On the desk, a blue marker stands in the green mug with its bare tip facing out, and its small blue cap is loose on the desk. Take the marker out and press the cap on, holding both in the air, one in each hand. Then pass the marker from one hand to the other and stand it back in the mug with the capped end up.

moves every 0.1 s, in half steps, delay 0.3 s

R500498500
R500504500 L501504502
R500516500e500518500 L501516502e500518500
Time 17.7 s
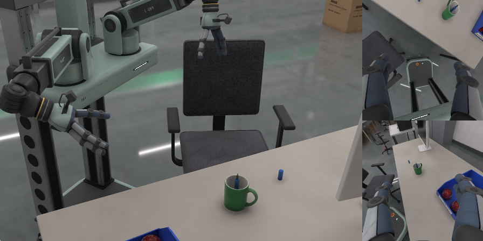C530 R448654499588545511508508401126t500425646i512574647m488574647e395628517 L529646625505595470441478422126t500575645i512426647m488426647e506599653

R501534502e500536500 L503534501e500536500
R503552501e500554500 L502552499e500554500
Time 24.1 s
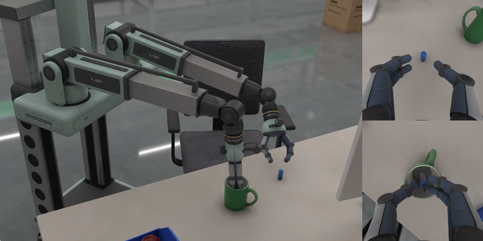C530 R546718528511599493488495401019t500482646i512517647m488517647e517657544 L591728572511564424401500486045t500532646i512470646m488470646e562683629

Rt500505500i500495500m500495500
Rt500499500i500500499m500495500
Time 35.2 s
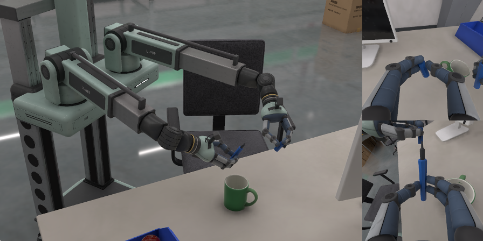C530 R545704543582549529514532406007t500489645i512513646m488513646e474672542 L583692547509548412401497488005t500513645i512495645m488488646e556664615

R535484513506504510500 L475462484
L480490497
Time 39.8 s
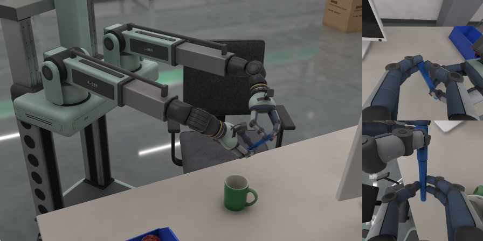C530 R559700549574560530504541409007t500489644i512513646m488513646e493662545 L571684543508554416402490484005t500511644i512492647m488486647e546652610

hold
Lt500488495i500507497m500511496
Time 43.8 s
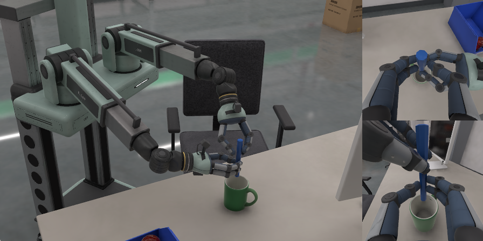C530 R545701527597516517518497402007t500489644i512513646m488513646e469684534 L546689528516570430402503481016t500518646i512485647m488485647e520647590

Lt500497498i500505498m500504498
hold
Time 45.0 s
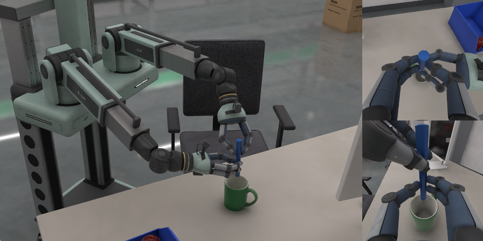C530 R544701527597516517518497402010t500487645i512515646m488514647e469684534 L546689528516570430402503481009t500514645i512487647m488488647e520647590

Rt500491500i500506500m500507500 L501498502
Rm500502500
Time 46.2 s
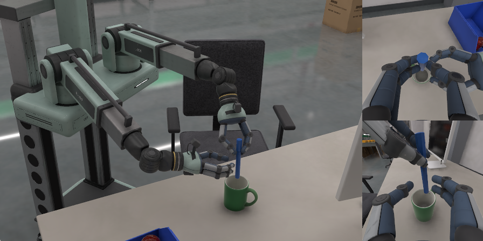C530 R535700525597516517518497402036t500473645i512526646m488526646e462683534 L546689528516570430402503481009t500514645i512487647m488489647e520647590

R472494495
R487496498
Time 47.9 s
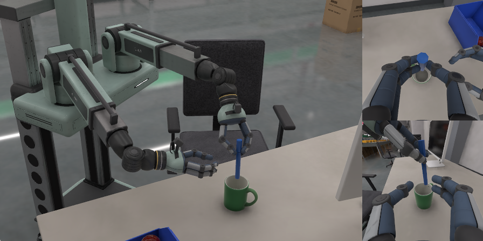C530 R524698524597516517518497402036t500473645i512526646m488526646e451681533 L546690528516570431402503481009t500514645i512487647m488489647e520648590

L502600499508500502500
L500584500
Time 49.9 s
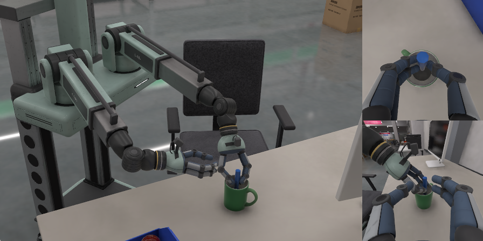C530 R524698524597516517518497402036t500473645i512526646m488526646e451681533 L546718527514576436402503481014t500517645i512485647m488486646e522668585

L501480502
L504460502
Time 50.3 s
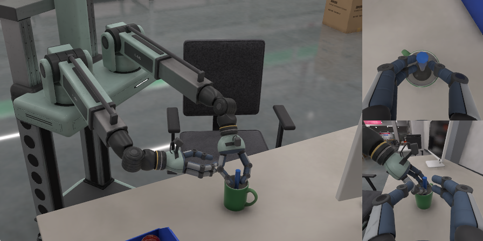C530 R524698524597516517518497402036t500473645i512526646m488526646e451681533 L546717527514576436402503481022t500520645i512481647m488482646e522668585

L499400507494502501500
L497398515489504501500
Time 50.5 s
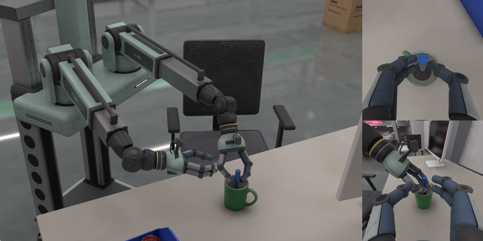C530 R524698524597516517518497402036t500473645i512526646m488526646e451681533 L547715527514576436402503481022t500520645i512481647m488481646e522666585

L493414536487504501500
L488436553488504500500
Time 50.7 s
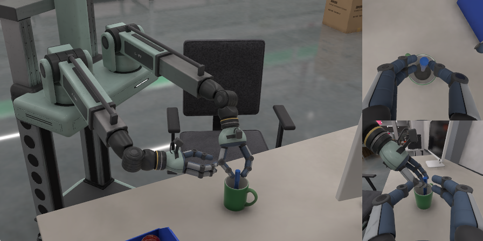C530 R524698524597516517518497402036t500473645i512526646m488526646e451681533 L547709527514576436402503481022t500520645i512481647m488481646e522661585

L487458558491504500500
L491474549494504501500
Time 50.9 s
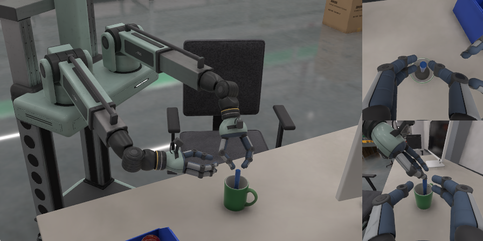C530 R524698524597516517518497402036t500473645i512526646m488526646e451681533 L547700528514574434402502482022t500520645i512481647m488481646e522654587

L493486529
hold
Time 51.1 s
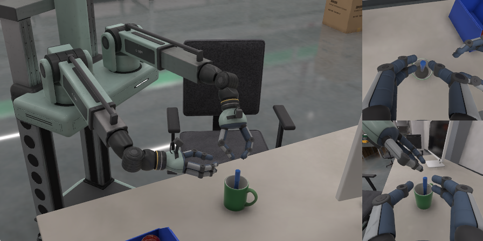C530 R524698524597516517518497402036t500473645i512526646m488526646e451681533 L546694532513571431402501483022t500520645i512481647m488481646e521651592

hold
hold
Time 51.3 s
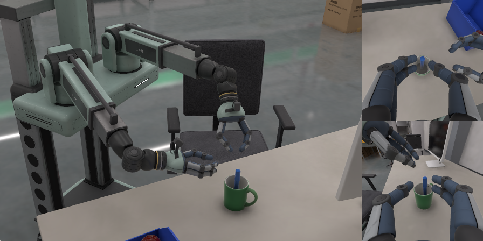C530 R524698524597516517518497402036t500473645i512526646m488526646e451681533 L545691536512570430401500484022t500520645i512481647m488481646e521649598

hold
hold
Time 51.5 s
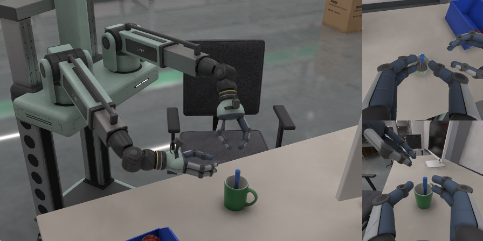C530 R524698524597516517518497402036t500473645i512526646m488526646e451681533 L544690538511570429401500484022t500520645i512481647m488481646e520649599

hold
hold
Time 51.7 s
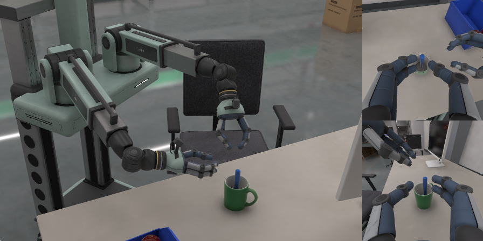C530 R524698524597516517518497402036t500473645i512526646m488526646e451681533 L544690538511570429401500484022t500520645i512481647m488481646e520649599

hold
hold
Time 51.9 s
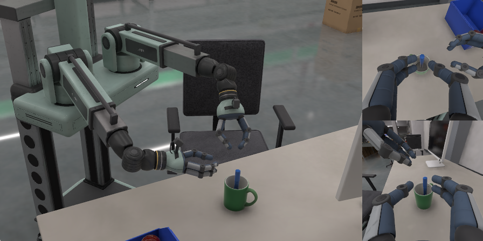C530 R524698524597516517518497402036t500473645i512526646m488526646e451681533 L544690538511570429401500484022t500520645i512481647m488481646e520649599

hold
hold
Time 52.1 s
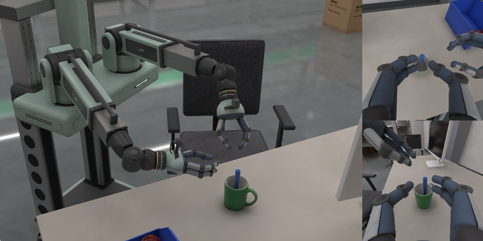C530 R524698524597516517518497402036t500473645i512526646m488526646e451681533 L544690538511570429401500484022t500520645i512481647m488481646e520649599

hold
hold
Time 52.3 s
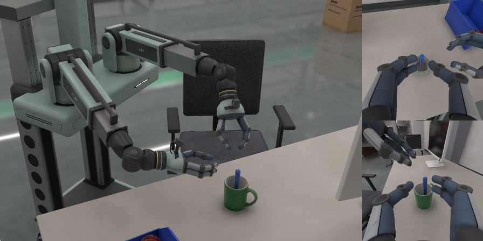C530 R524698524597516517518497402036t500473645i512526646m488526646e451681533 L544690538511570429401500484022t500520645i512481647m488481646e520649599

hold
hold
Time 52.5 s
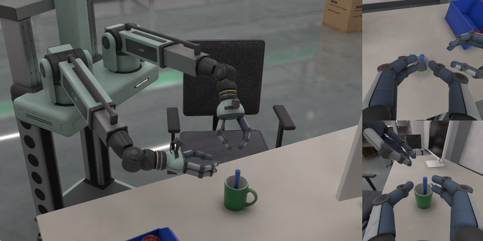C530 R524698524597516517518497402036t500473645i512526646m488526646e451681533 L544690538511570429401500484022t500520645i512481647m488481646e520649599

done
